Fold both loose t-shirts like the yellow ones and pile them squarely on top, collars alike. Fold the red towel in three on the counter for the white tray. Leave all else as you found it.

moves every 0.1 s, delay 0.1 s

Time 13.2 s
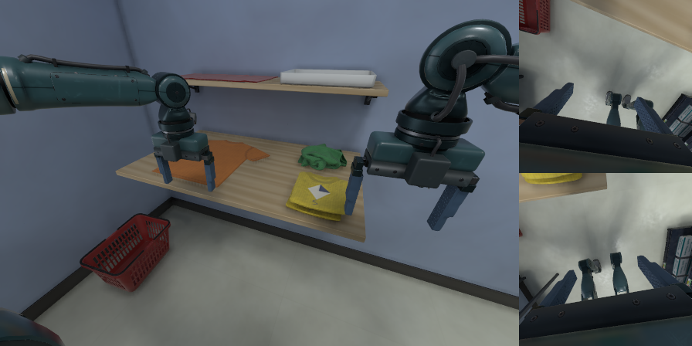C531 R551556309500600500596500472110e609514264 L455569353500600500597500474110e403507300 E516530

hold
E493510
E477535
E458564
E445585
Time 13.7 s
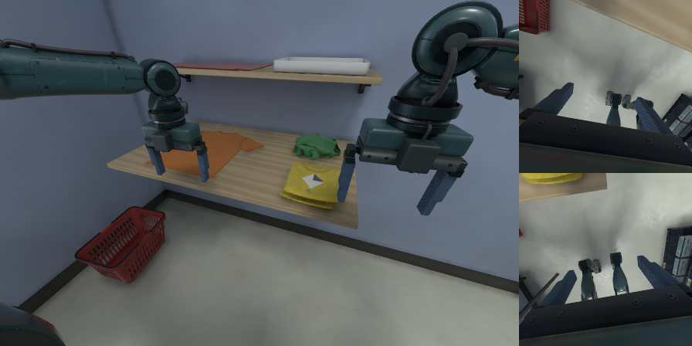C535 R547554312500600500597500477110e607512270 L449567351500600500598500479110e399505296 E513535

E445585
E459563
hold
hold
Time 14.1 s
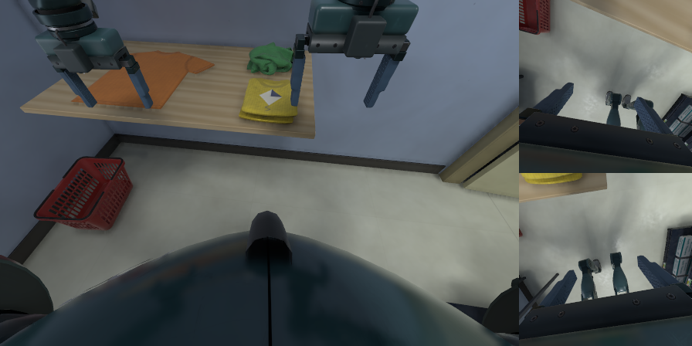C554 R528547324500600500600500498110e596505296 L424561341500600500600500500110e387499277 E501553

hold
hold
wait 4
L498499500
L495498500501499500500
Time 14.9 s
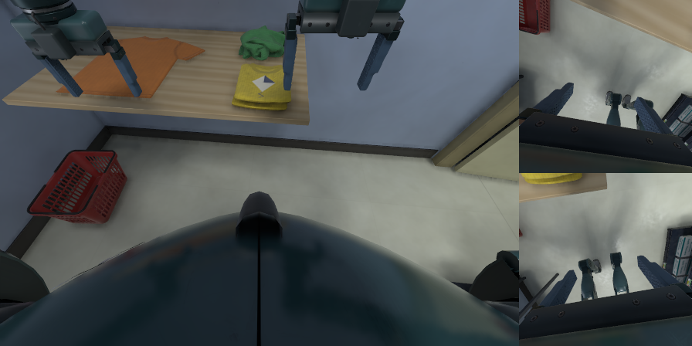C556 R526547325500600500600500500110e595505298 L422560340500600500600500502110e386498275 E500555

L491497499502499501500
L488496498502499501500e496497491
L486494498502499501500e496495489
L483493497503498501500e495496487
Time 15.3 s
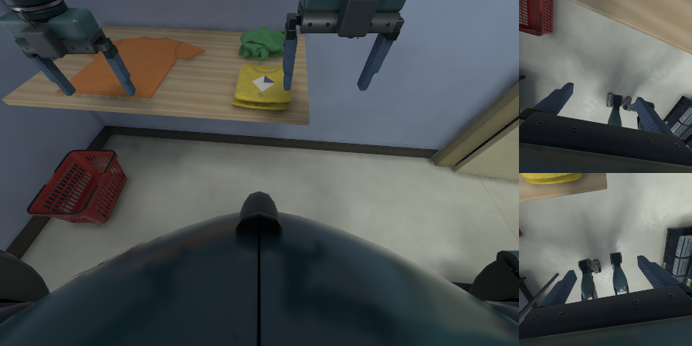C556 R526547325500600500600500500110e595505298 L419559340499600502600501503110e385498272 E500555

L481493496504498502500e493497484
L478493496504498502500e492498482
L477493495504498501500e492498481
L475493493505497501500e491500479
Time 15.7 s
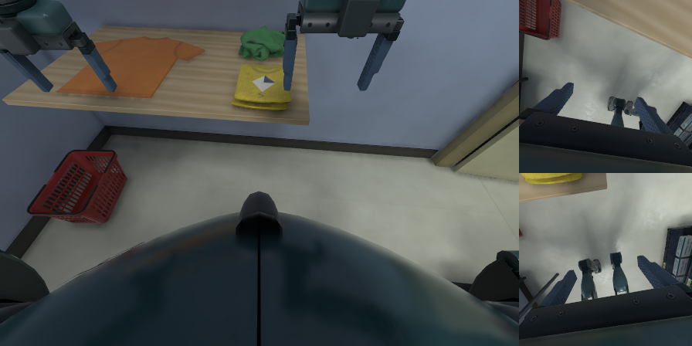C556 R526547325500600500600500500110e595505298 L411556338497600507600503506110e382496266 E500555

L474493492505497501500e490501477
L475494491505498500500e490503477
L475496490505498500500e490505477
L476498489505498500500e489508475
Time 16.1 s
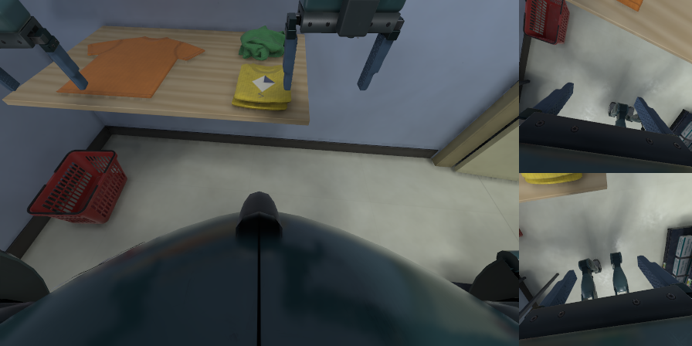C556 R526547325500600500600500500110e595505298 L400553335496599514599503510110e378497256 E500555

L478500489505499499500e489510475
L480502489505500498500e490512476
L483504490505500498500e490515477
L486506491505500497500e490518479
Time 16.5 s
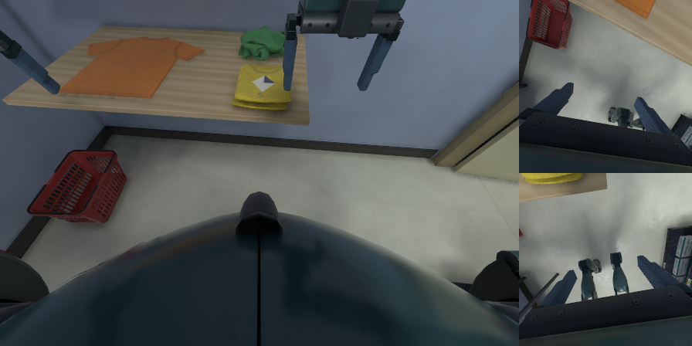C556 R526547325500600500600500500110e595505298 L390553330497598522599500511110e373502245 E500555

L489508491505500497500e490521481
L493510492504500496500e491523484
L496512493503500495500e493522488
L499513495502499495500e493524490
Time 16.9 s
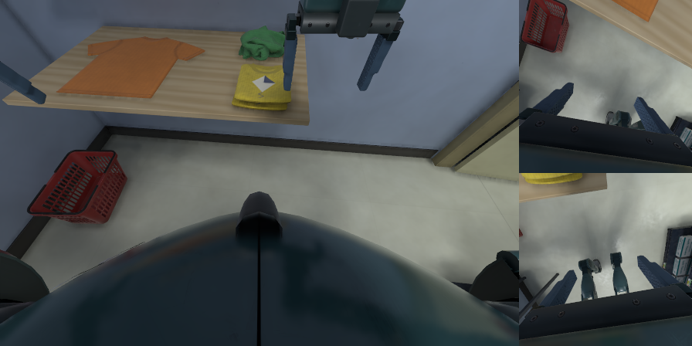C556 R526547325500600500600500500110e595505298 L385556326502596529599495511110e369511237 E500555

L502513496502498494500e494525494
L505514497500497494500e495523497
L508514498499497494500e496522501
L510514500499498494500e497522505
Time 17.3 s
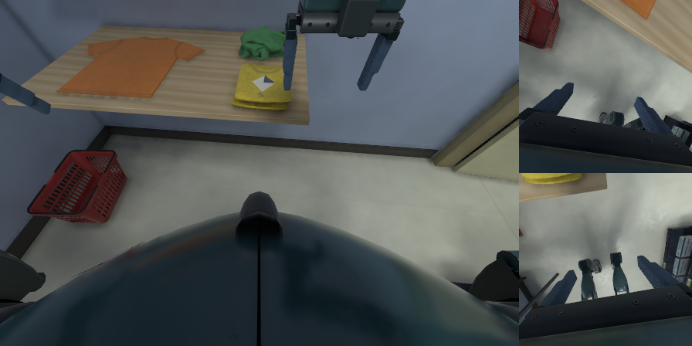C556 R526547325500600500600500500110e595505298 L386562324510594532598485513110e366521234 E500555

L513513502499499494500e497522507
L517511503498500495500e497521511
L519509505498501496500e499517513
L521508506499502497500
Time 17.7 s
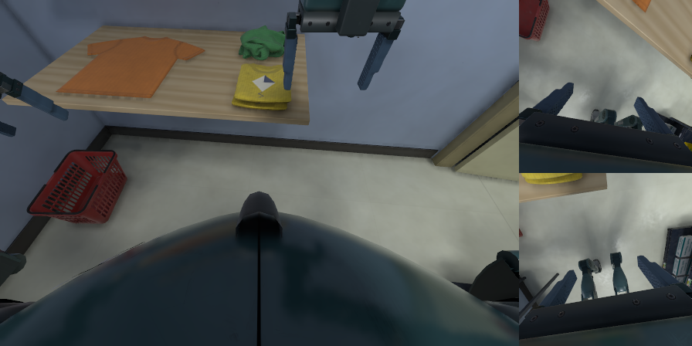C556 R526546325500600500600500500110e595505298 L392568325517594530596478515110e365530237 E500555

L522506507499503498500
Re500501500 L522503507499503499500e501510519
L522501508498503500500e501505519
Re500499500 L523499508499504501500e503501521
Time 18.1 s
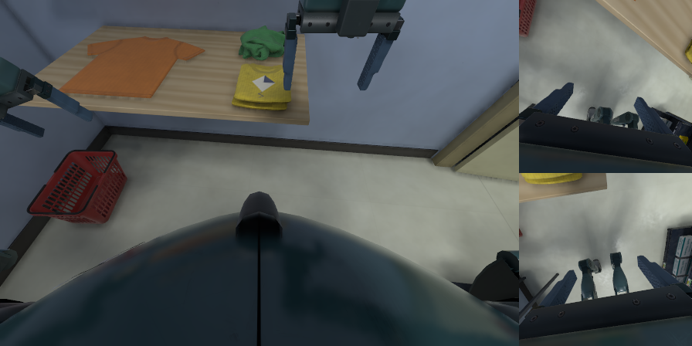C556 R526546325500600500600500500110e595505298 L401570328521594527596475512110e365536243 E500555

Re499500500 L522499508499504502500e503499520
L518497506499503503500e502498518
L517495506500503504500e503496518
Re501499499 L516495505500503504500e504493516
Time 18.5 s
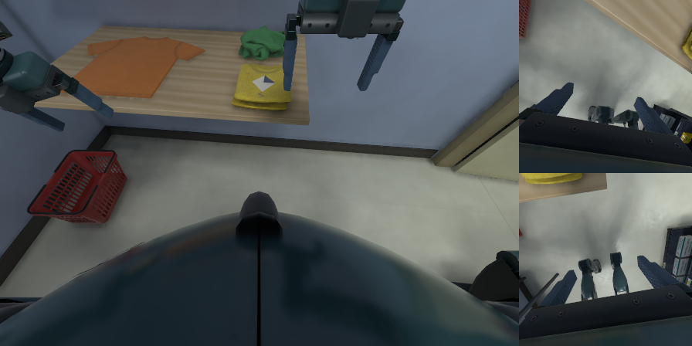C556 R526547325500600500600500500110e595505298 L410570331520595525597478508110e367536252 E500555

L513495505500503504500e505492514
L511494505500503505500e505491514
L509494504500502506500e504490512
L508494503501501506500e504489510
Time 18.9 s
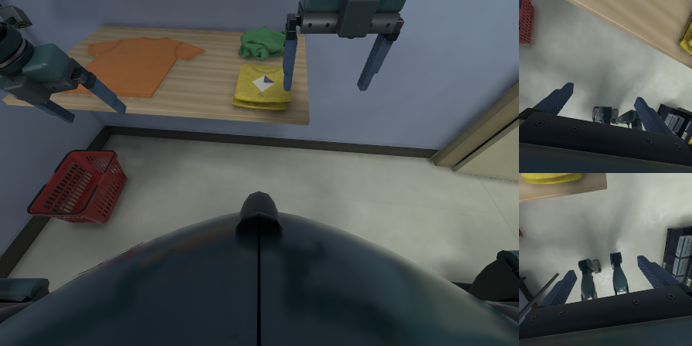C556 R526547325500600500600500500110e595504298 L415567333514596524599485503110e368533259 E500555

L506494502501501505500e504491509
L505494502501501505500e503491507
L503495502500501504500e503490506
L502495502500501504500e503490505
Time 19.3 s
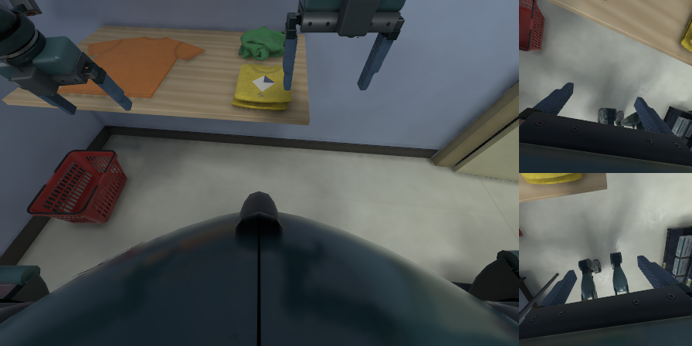C556 R526546325500600500600500500110e595504298 L418565335507597525600493502110e370528263 E500555

L502495502501501504500e503493505
L502496501501500503500e502494503
L501497501501500502500e502496503
L500498501500500502500e502496503
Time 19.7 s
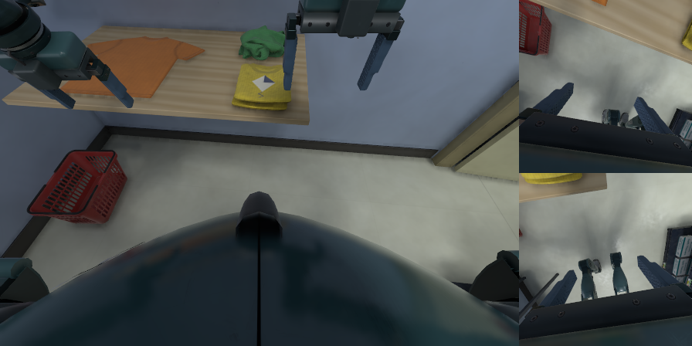C556 R526547325500600500600500500110e595504298 L419563335501597526600498501110e371525265 E500555

L500499500
hold
hold
hold
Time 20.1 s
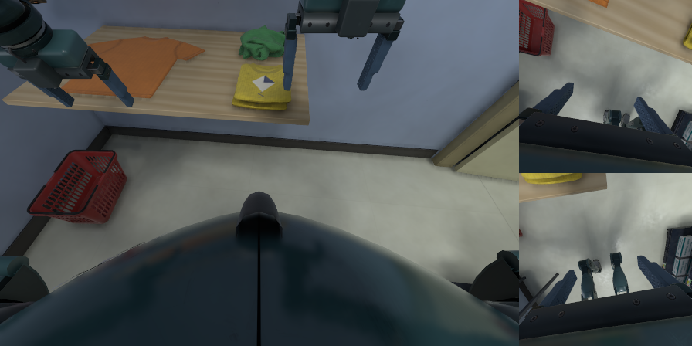C556 R526547325500600500600500500110e595504298 L419562335500597526600500501110e372524265 E500555

hold
B501502500
B503505499
B505507499
B506510499
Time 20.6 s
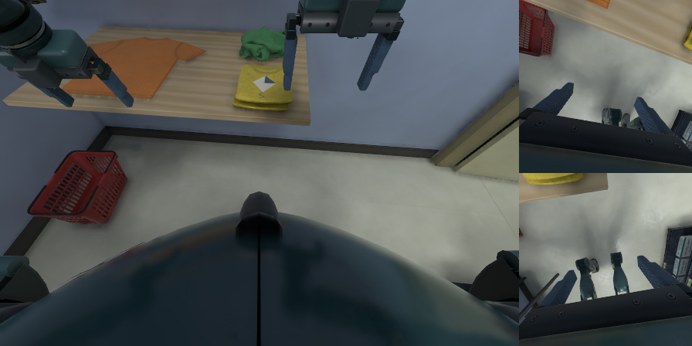C556 R526547325500600500600500500110e595504298 L419562335500597526600500501110e372524265 E500555

B507512499
B509514499
B510517498
B511519498
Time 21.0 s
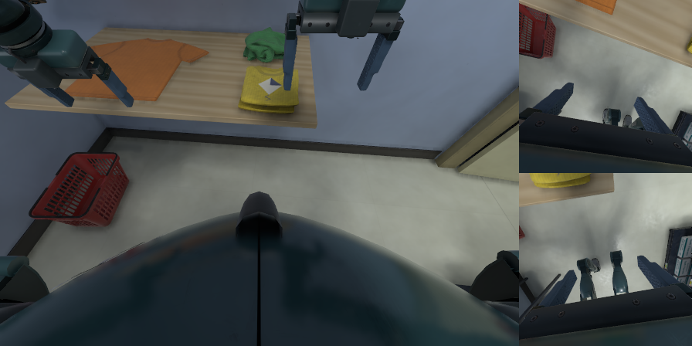C556 R526547325500600500600500500110e595504298 L419562335500597526600500501110e372524265 E500555

B513521498
B515523497
B516526497
B517528497
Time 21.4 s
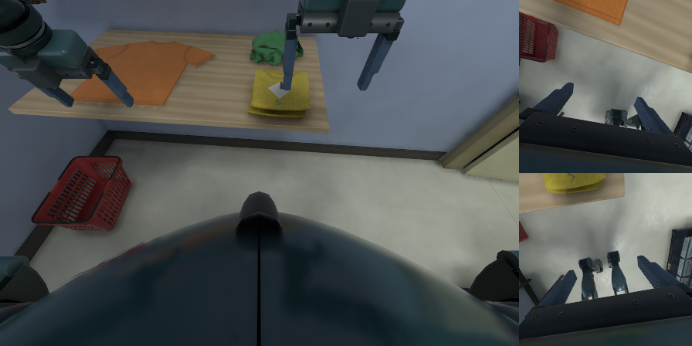C556 R526547325500600500600500500110e596504297 L419562335500597526600500501110e373524264 E500555

B518530497
B519531496
B520532496
B521534497
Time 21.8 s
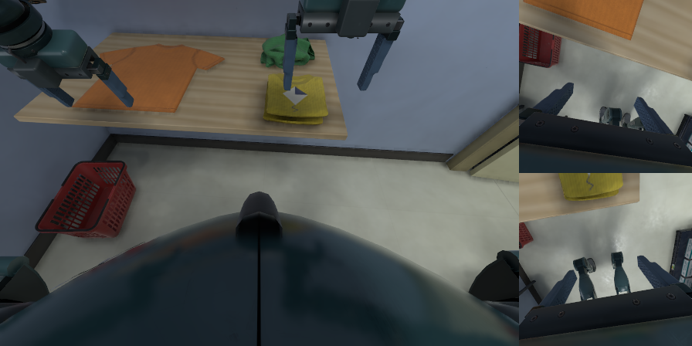C556 R526547325500600500600500500110e596504297 L419562335500597526600500501110e373524264 E500555

B521535497
B522537496
B523538495
B524538496
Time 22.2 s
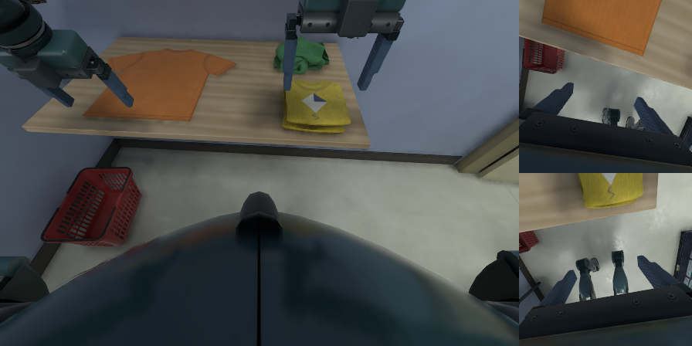C556 R526547325500600500600500500110e597504297 L419562335500597526600500501110e373524264 E500555

B524539496
B524540496
B525541495
B525540496
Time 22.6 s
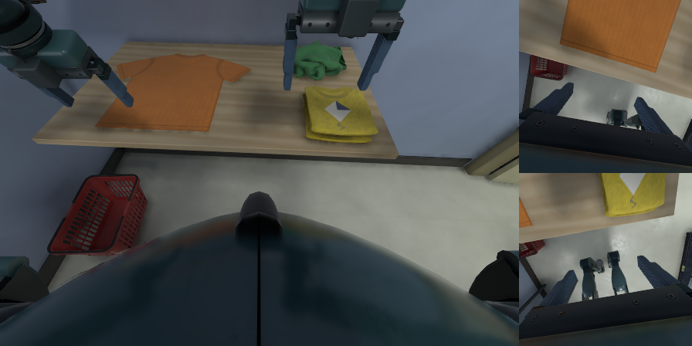C556 R526547325500600500600500500110e597504297 L419562335500597526600500501110e374524264 E500555

B525541495
B525541496
B525540496
B525540496
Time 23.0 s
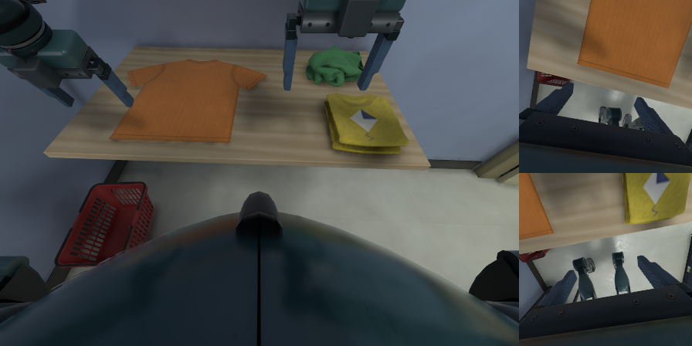C556 R526547325500600500600500500110e597504297 L419562335500597526600500501110e374524264 E500555

B524540495
B523539495
B523538496
B523537496
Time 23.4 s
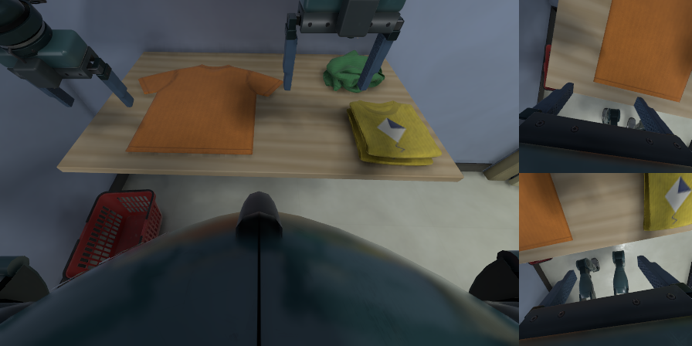C556 R526547325500600500600500500110e597504297 L419562335500597526600500501110e374524264 E500555

B523536496
B522535496
B520533497
B519531497
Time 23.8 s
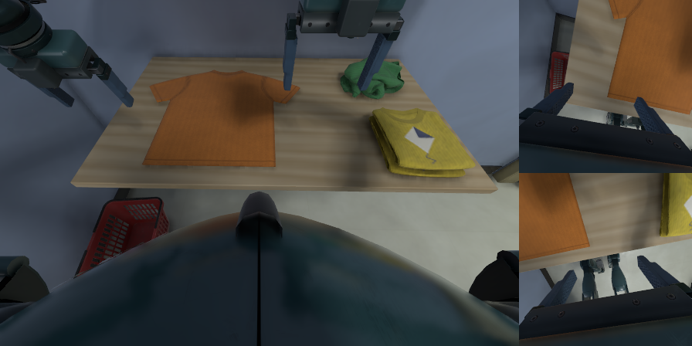C556 R526547325500600500600500500110e596504297 L419562335500597526600500501110e373524264 E500555

B518530497
B517528497
B516527497
B515525497
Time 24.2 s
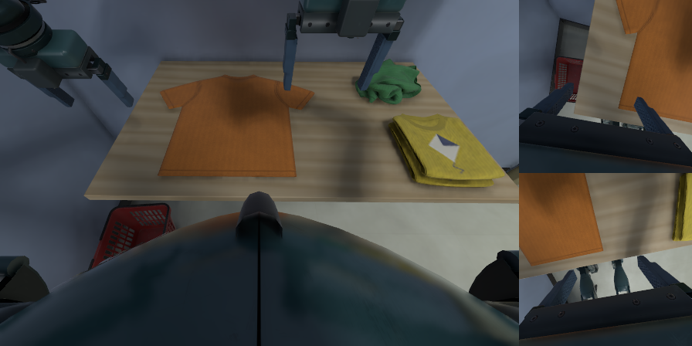C556 R526547325500600500600500500110e596504297 L419562335500597526600500501110e373524264 E500555

B514523497
B513520498
B511518498
B510515498
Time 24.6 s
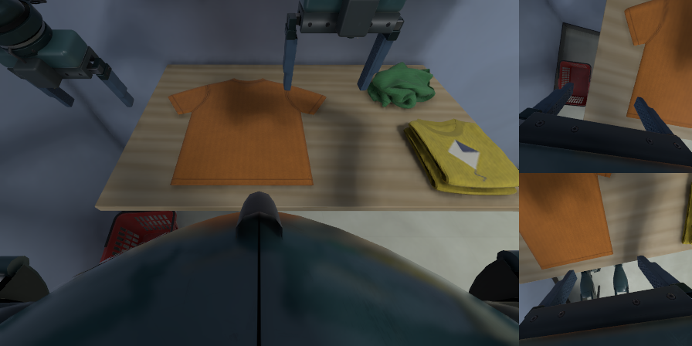C556 R526547325500600500600500500110e596504297 L419562335500597526600500501110e372524264 E500555

B508513498
B506511499
B505509499
B504506500
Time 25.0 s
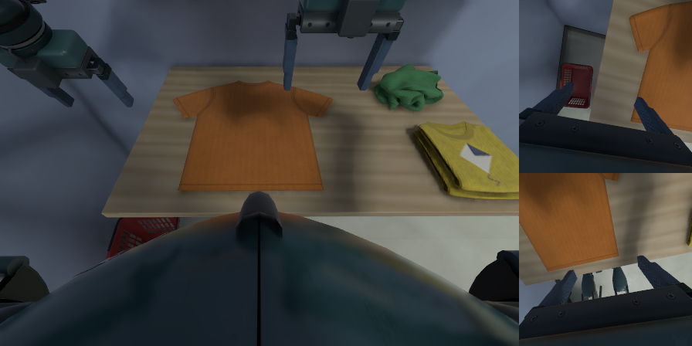C556 R526547325500600500600500500110e595504298 L419562335500597526600500501110e372524265 E500555

B502503500
hold
hold
hold
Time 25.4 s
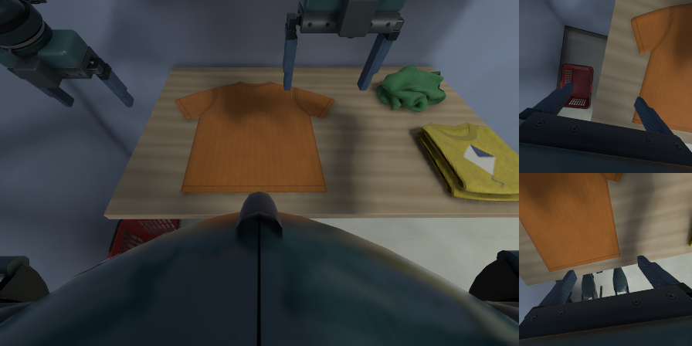C556 R526547325500600500600500500110e595504298 L419562335500597526600500501110e371524265 E500555

hold
R493501499500500501497 L501501501
R484503497500500501492 L503501503501500500493
R474505496500500502500 L505503505502500500500
R467507495500500503492 L506504507503500500487
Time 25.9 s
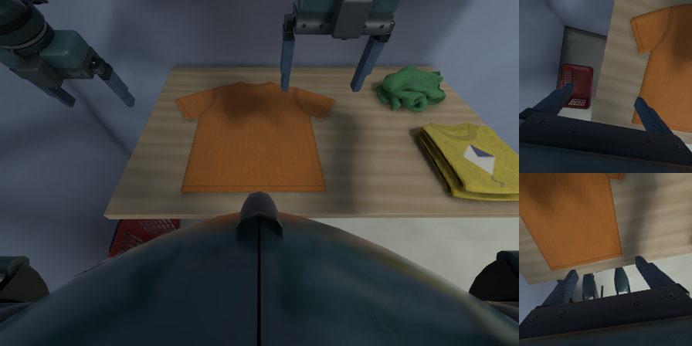C556 R523547324499600500600501500102e593504299 L420562336500597526600500501109e372524266 E500555

R462509493500500503500 L507505510504500500500
R458512492500500503493e470498512 L508506513505500500493
R457514493 L509508514505500500500
R459515493500499502493 L509509515504500500494
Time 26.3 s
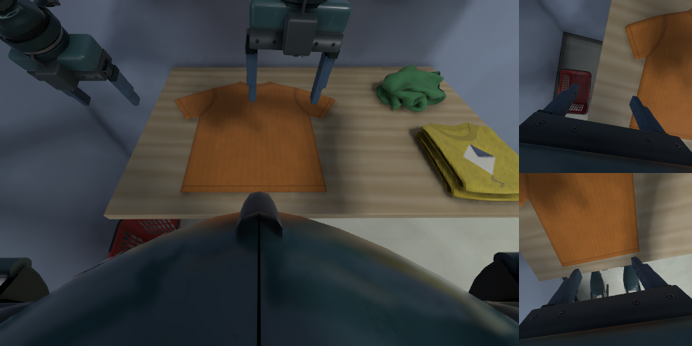C556 R507551321495600500600505500087e582504304 L423564340499595531600500501089e373524268 E500555

R461516493500499503500 L509510517504500500500
R464516493500500502493 L509510518505500499494
R466517493501500501500 L508511519505500499500
R467518494501500501493 L507512520505500500493
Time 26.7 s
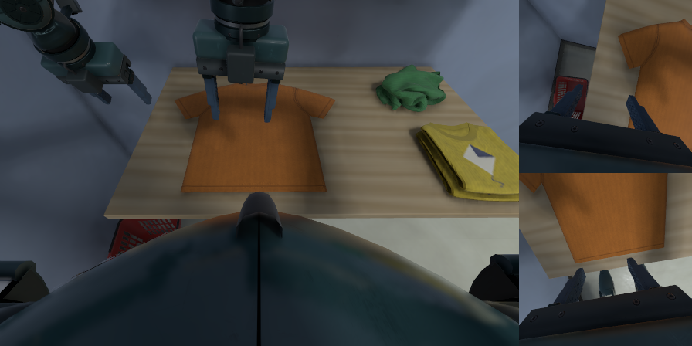C556 R490558318493600499600507501073e568506308 L426569347500593538600500501077e375525272 E500555

R470520494 L508513521505501500500
R473520494500500501494e476506503 L509513521505500500494
R475521494e477506502 L509513522505500500500
R476521494500500501493 L508513523505500500494
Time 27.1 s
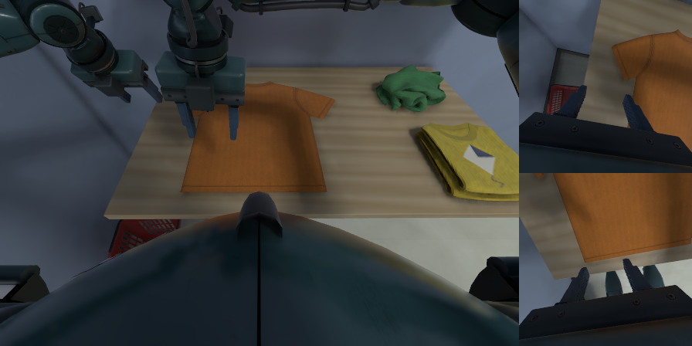C556 R477566315492600500600508501060e556509310 L430574356500590544600500501064e378527278 E500555

R479522495 L508514523505500500500
R481522495500500500494 L508515524505500500494e510504514
R483524495 L508516526505500500500e512503515
R484526495500500499494 L508517528505500500494
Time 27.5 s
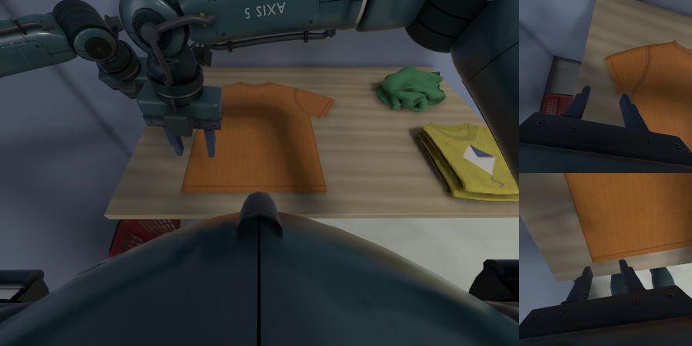C556 R468576313492600500600508500047e547513311 L433581366499587550600500501052e382529284 E500555

R486528495500500497500 L508519530505500500500
R488528495500500496495 L508520531505500499496
R490528495500500496500 L507520530505500499500
R493525497501500497500 L506517527504500500500
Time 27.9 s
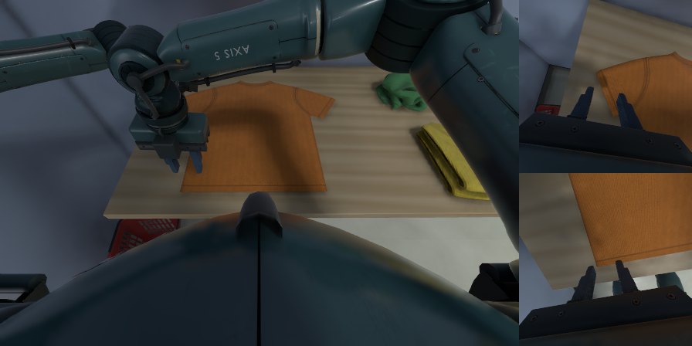C556 R462587311496600500600504500036e538519311 L436588379500583556600500501042e388532292 E500555

R495519498501500498500 L504513521503500500500
R497513498500500498500 L503509514502500500500
L501505507
R500502500500500500497 L500502502501500500497
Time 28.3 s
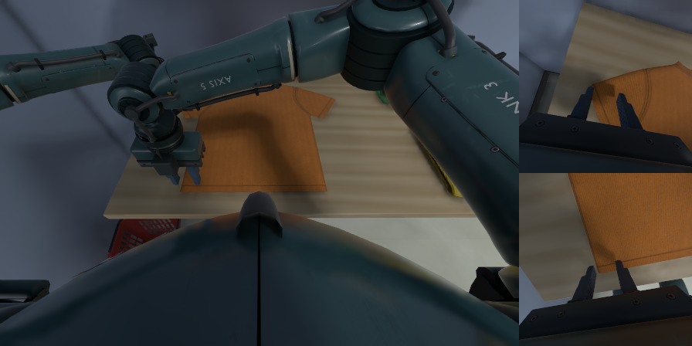C556 R460595310500600500600500500036e533523310 L438594388500580560600500501042e394536297 E500555

R500500500500500501497
hold
hold
hold
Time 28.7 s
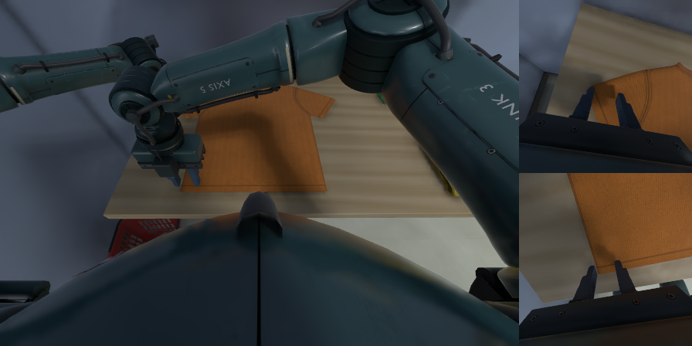C556 R460596310500600500600500500033e533523310 L438595389500580560600500501039e394536297 E500555

hold
R501501500
R502503501
R502504501500500499500
R502504500
R502503500
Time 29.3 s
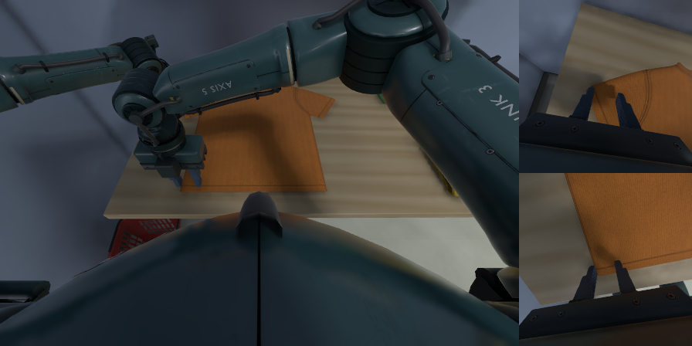C556 R460597310500600500600500500033e533524310 L438595389500580560600500501039e394536297 E500555

R502503500
hold
hold
hold
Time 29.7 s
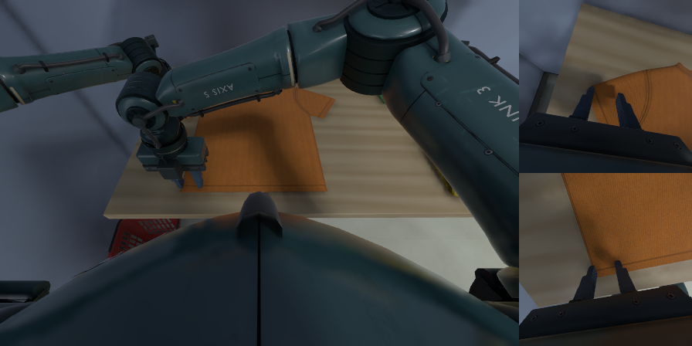C556 R461598310501600500600499500033e533524310 L438595389500580560600500501039e394536297 E500555

R500501500
R500502500
R500503500
R500504500
R500504500
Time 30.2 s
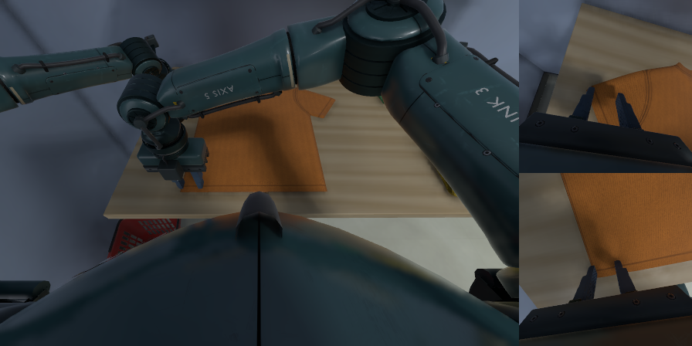C556 R461599310500600500600500500033e533525310 L438595389500580560600500501039e394536297 E500555

R500504500
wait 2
R500503500
hold
R501503500500499500495
hold
R502502500500500501495
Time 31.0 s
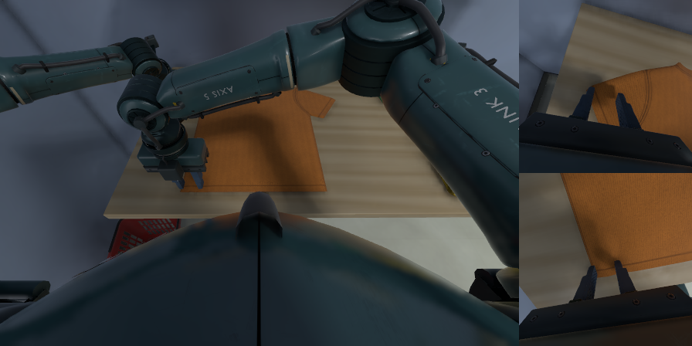C556 R461599310501600500600499501029e533525310 L438595389500580560600500501039e394536297 E500555

R502503500
R502503500500500500496
R503503500
R503503500500500500496
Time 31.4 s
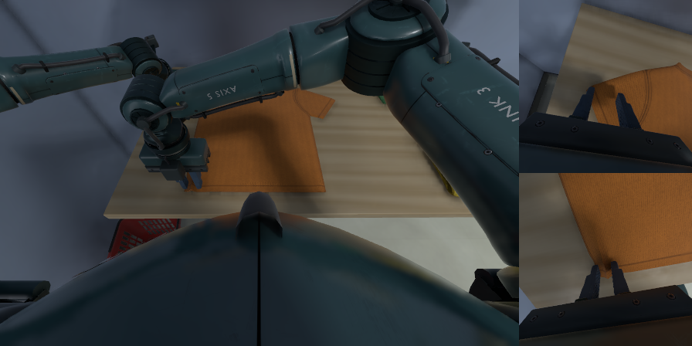C556 R462599310500600500600500501020e534525311 L438594389500580560600500501039e394536297 E500555

hold
R502503500500500500495
R503503500
R503503500500500500497
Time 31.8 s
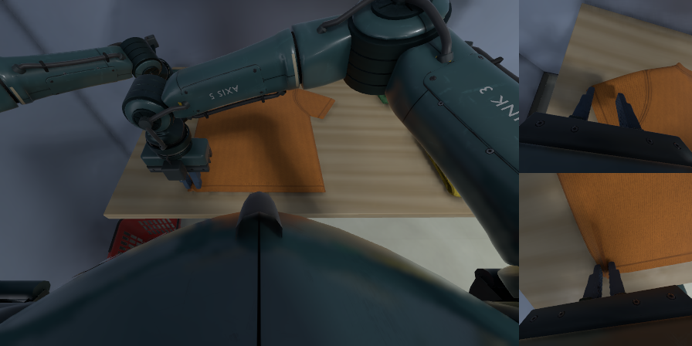C556 R462599310501600500600499501011e534524311 L438594389500580560600500501039e394536297 E500555

R503503500
R503503500500500500497
R503503500
R503503500
